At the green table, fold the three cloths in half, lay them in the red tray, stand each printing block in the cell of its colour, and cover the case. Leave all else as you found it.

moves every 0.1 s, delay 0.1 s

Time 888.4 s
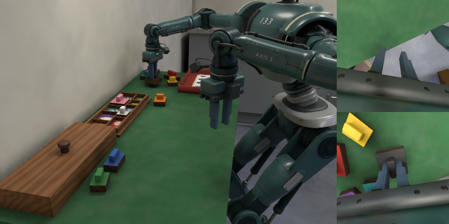C524 R478612618500600500451500413015e543550654 L531592440500600500580500560031e591548397

R492478483500511500500
R489485478500515500500
R487489475500517500500
R487495474500518500500
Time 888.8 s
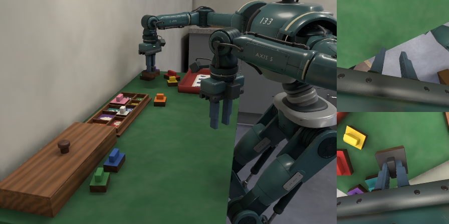C524 R474603611500600500438499421015e538549651 L531592440500600500580500560031e591548397

R488498475500519500500
R489500478500518500500
R490500480500517500500
R491500482500516500500
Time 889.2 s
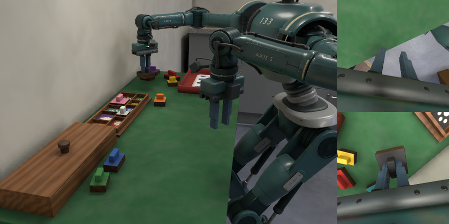C524 R469602601500600500420500441015e530549645 L531592440500600500580500560031e591548397

R492500483500516500500
R492500483500515501500
R492500483500515501500
R491500482500516500500
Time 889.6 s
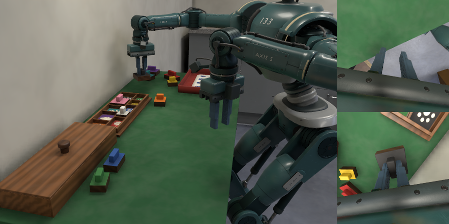C524 R466602593500600500408500461015e525549639 L531592440500600500580500560031e591548397

R490499481499517500500
R490499479500517500500e487497483
R489500477500518500500e486495481
R488500475500519500500e486498478
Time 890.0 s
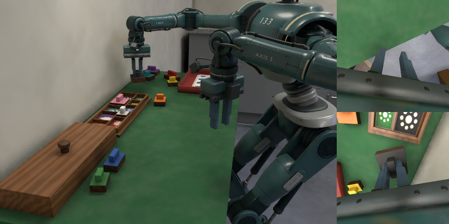C524 R462602586500600500401500484015e520549633 L531592441500600500580500560031e591547397

R487500474500519501500
R486501472500517501500
R486504470500515500500
R487507474500512500500
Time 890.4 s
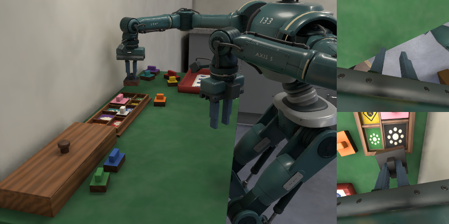C524 R457602574500600500401500511015e514548623 L531592441500600500580500560031e591547397

R490510481500509500500
R494515489499505501500
R497518494
R499514498500500500500
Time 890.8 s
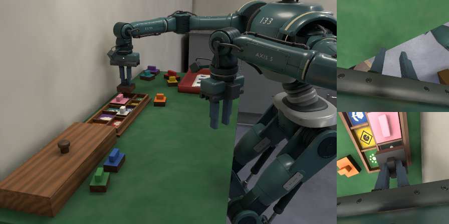C524 R452606566500600500403500525015e510550614 L531592440500600500580500560031e591547397

hold
hold
hold
R500501500
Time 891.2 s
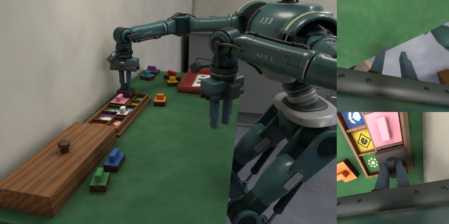C524 R452610565500600500403500525015e510552613 L531592440500600500580500560031e591547397

R500503500500501500500
R500505500
R500506500
R500506500
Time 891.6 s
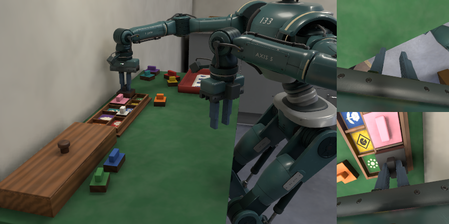C524 R452611565500600500403500526015e510553613 L531592440500600500580500560031e591547397

R500506500
R500506500
R500506500
R500505500
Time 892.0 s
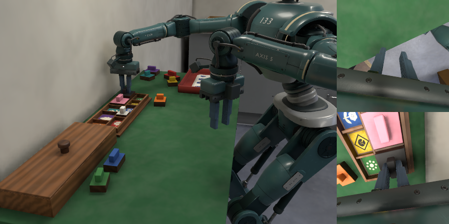C524 R452614565500600500403500526015e510554612 L531592440500600500580500560031e591547397

R500504500
hold
hold
hold
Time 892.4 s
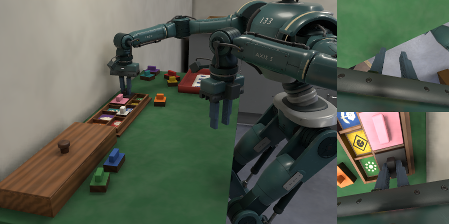C524 R452615565500600500403500526015e510555612 L531592440500600500580500560031e591547397

R500500500500500500516
hold
hold
hold
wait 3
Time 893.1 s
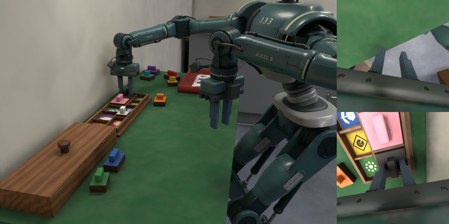C524 R452615565500600500403500526031e510555612 L531592440500600500580500560031e591547397

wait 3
R500491500
R501482501
R504476504500503500500
R508477509499507501500
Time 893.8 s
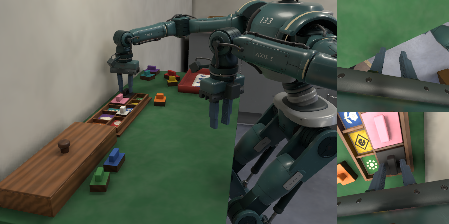C524 R452613565500600500403500526031e510553613 L531592440500600500580500560031e591547397

R515482517498511501500
R521488523498515501500
R524493526498517502500
R524496527498518502500
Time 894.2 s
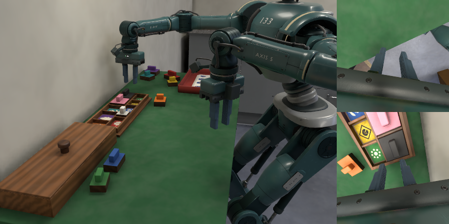C524 R458604572498600498408499540031e514550623 L531592440500600500580500560031e591547397

R524498527498518501500
R524498526498518501500
R523498525498516501500
R522499524498515501500
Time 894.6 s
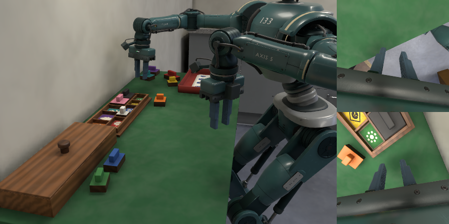C524 R468603583494600496422497562031e524550638 L531592440500600500580500560031e591547397

R521500524498515501500
R521500524499515502500
R524501526499516502500
R526501528498517501500
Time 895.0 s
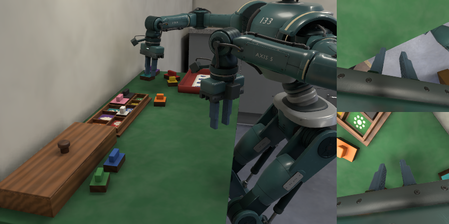C524 R477602593490599496438497578031e535550649 L531592440500600500580500560031e591547397

R527502530497518501500
R528504531498518502500
R527505530498517502500
R525506528498516501500
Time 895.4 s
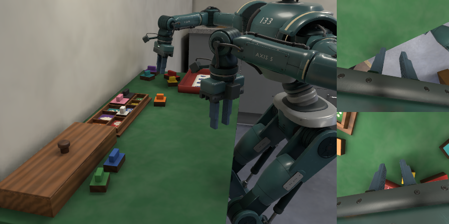C524 R488603606486599496460498592031e551549659 L531592440500600500580500560031e591547397

R522507524499514501500
R519510520499510501500
R515512516499506500500
R511512513500504500500
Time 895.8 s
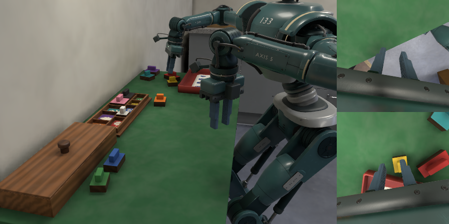C524 R498606616483598497479500598031e566548664 L531592440500600500580500560031e591547397

R506508507500502500500
hold
hold
hold
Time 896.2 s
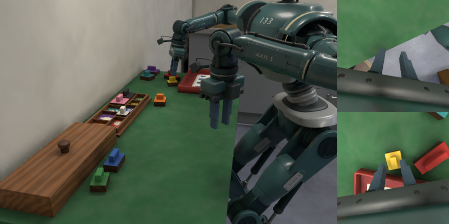C524 R501610620483598497482500598031e571547664 L531592440500600500580500560031e591547397

R500505501
R500510501
R500513500
R499513500
R500513500
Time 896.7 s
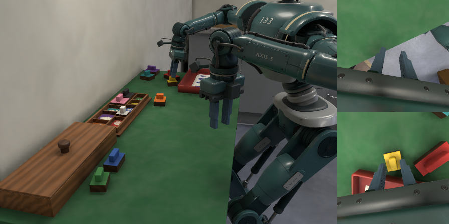C524 R501613620483598497482500598031e570547664 L531592440500600500580500560031e591547397

R500511500500501500500
R500506500
hold
hold
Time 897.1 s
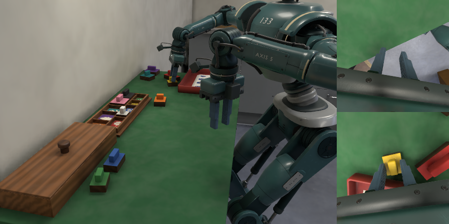C524 R500618620483598497483500599031e569548664 L531592440500600500580500560031e591547397

R500500500
R500500500500500500469
hold
hold
hold
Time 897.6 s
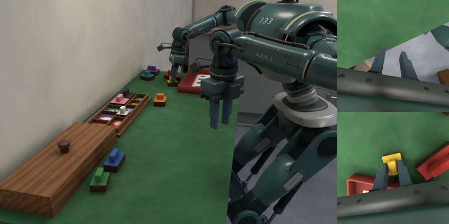C524 R501618620483598497483500599017e570548664 L531592440500600500580500560031e591547397

hold
hold
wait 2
R500491500
R500481499
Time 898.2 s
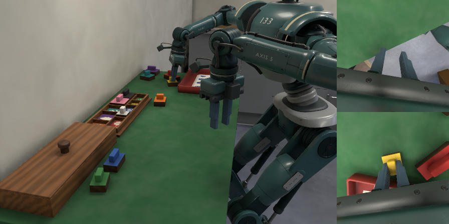C524 R501618620483599497483500599015e570548664 L531592440500600500580500560031e591547397

R499473496500498500500
R496470492500495500500
R492473486500491500500
R488479479500487500500
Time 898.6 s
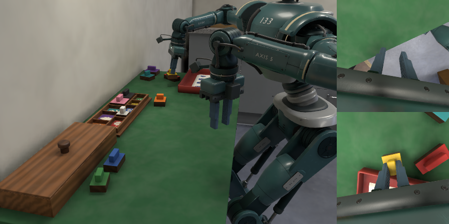C524 R500606618483598496478500598015e570547664 L531592440500600500580500560031e591547397

R484487471500483500500
R481493466500481500500e463502490
R480498463500481500500e460501486
R480499462500481501500
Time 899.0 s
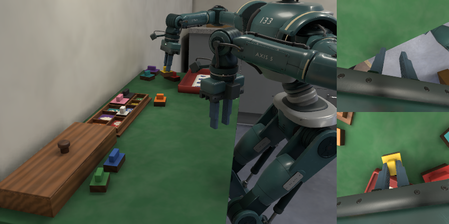C524 R494601607485599492458500591015e558548661 L531592440500600500580500560031e591547397

R481500463500482501500
R481500464500484500500
R480500463500484500500
R479500462499484500500
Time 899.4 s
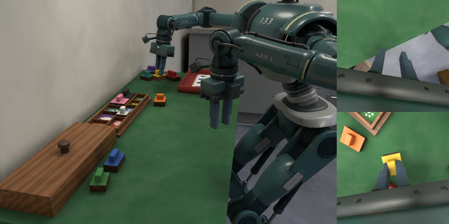C524 R484601589487599489434500575015e542549654 L531592441500600500580500560031e591547397

R479500460499483501500
R478500458500482501500
R476500455500481501500e465500463
R475499454500481500500e467499460
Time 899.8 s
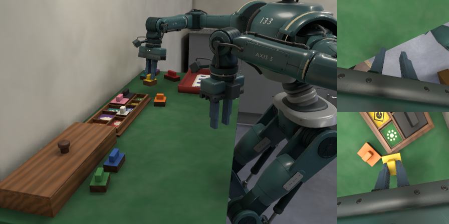C524 R475601572491598486417500556015e528551642 L531592441500600500580500560031e591547397

R476500456500482501500e472499461
R478502459500483501500
R482506467500486501500
R487510475500489500500
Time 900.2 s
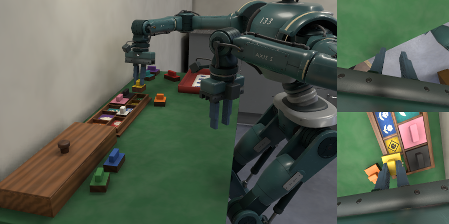C524 R466602554495599484405500532015e515551624 L531592440500600500580500560031e591547397

R492517486500494500500
R496520493
R498514498499500501500
R500505499
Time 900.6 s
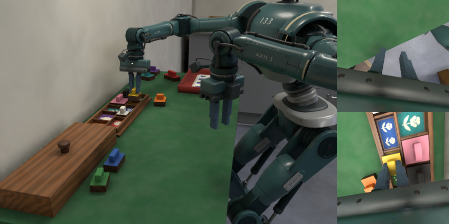C524 R463609548496599483403500525015e512554616 L531592440500600500580500560031e591547397

hold
hold
R499501501
R499503501
R500506500
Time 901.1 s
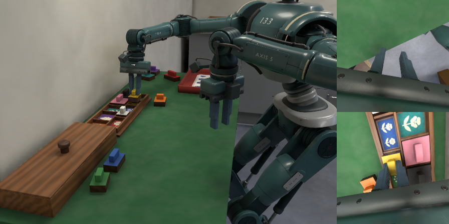C524 R463609548495598483403500525015e512554616 L531592440500600500580500560031e591547397

R500507500
R500506500
R500505500
R500506500
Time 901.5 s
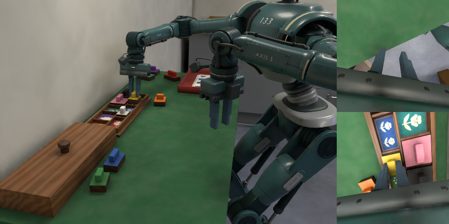C524 R462612548495598483403500525015e512555616 L531592440500600500580500560031e591547397

R500507500
R500506500
R500505500
hold
